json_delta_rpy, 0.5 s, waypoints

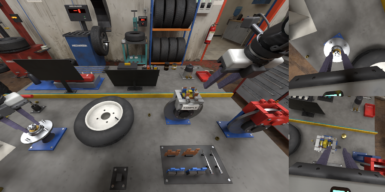R 479 -291 1129, 43 0 -91, 1 -100 0, 50. L 396 554 942, 0 -1 -100, 90 -43 0, 34. Base. Head 0 43. Camera 153 0 1370, 73 0 -68, 0 -100 0

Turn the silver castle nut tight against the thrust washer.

{"right": {"position": {"x": -0.1, "y": 0.1, "z": 0.0}}, "left": {"position": {"x": -0.1, "y": 0.0, "z": 0.2}, "rotation": {"roll": 0.1, "pitch": 0.2, "yaw": 60.9}}, "base": {"forward": -0.1, "left": 0.0, "turn_left": 0.0}}
